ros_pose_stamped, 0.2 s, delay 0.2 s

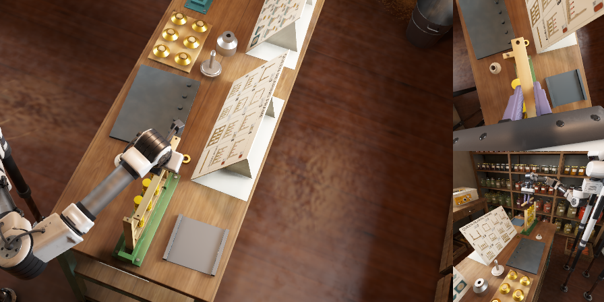R 682 149 1090, 1 33 -94, 100 -2 0, 19. Base. Camera 912 -484 2404, -6 49 -87, 94 32 12
pose: {position: {x: 0.6817, y: 0.1490, z: 1.0903}, orientation: {x: -0.704, y: -0.691, z: -0.120, w: 0.115}}
gripper: {position: 0.0189}
base: {forward: 0.0000, left: 0.0000, turn_left: 0.000}

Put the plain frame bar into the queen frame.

pose: {position: {x: 0.6767, y: 0.1488, z: 1.0860}, orientation: {x: -0.701, y: -0.693, z: -0.120, w: 0.117}}
gripper: {position: 0.0102}
base: {forward: -0.0002, left: 0.0002, turn_left: 0.000}
